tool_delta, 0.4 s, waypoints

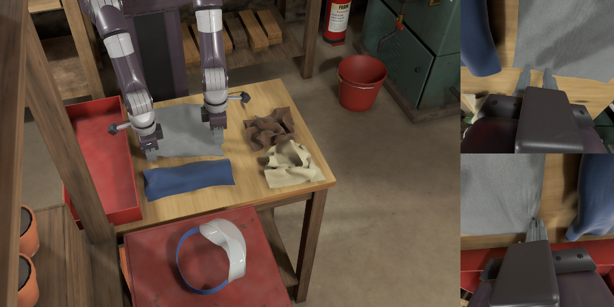R -268 1060 969, -1 100 4, 30 4 -95, 2. L -66 1041 1029, 0 100 0, -12 0 99, 28. Base. Camera 1874, -2 74 68, 100 3 0

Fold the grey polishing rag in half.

R500500501500500500501 L504466500500499506500 B500500500
